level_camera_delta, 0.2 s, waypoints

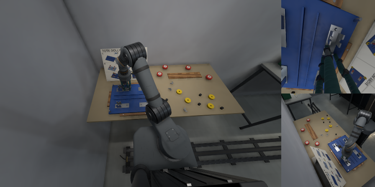R -124 695 534, 0 100 0, -89 0 46, 41. Base. Camera 733, 0 83 56, 100 0 0

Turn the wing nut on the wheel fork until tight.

R500500500500481500460 B500500500
